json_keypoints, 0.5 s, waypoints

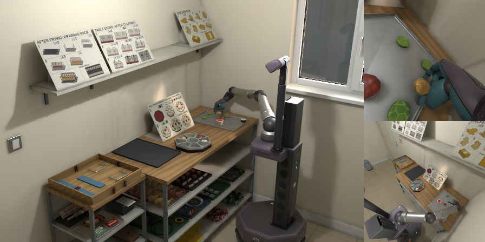R 701 -343 28, 0 0 -100, 96 28 0, 27, tips 15 18 124, 15 76 125, 7 43 74, -10 40 66, -21 39 59. Base. Camera -1119 2803 1406, 53 -76 -37, -82 -57 0
{"arm": {"points": [700.2, -343.4, 148.0, 678.3, -350.0, 27.9, 723.1, -336.9, 28.1], "thumb": [15.1, 17.9, 124.0], "index": [14.9, 75.8, 125.5], "middle": [6.6, 43.4, 74.1], "ring": [-9.8, 40.0, 66.1], "little": [-21.3, 39.4, 59.1]}, "base": [0.0, 0.0, 0.000]}

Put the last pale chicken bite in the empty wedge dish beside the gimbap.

{"arm": {"points": [700.4, -343.4, 147.9, 687.0, -347.5, 27.8, 714.8, -339.4, 27.9], "thumb": [15.2, 23.8, 124.1], "index": [15.8, 68.5, 124.7], "middle": [6.7, 43.4, 71.6], "ring": [-9.8, 40.5, 63.6], "little": [-21.3, 39.3, 57.1]}, "base": [-0.1, 0.1, 0.000]}
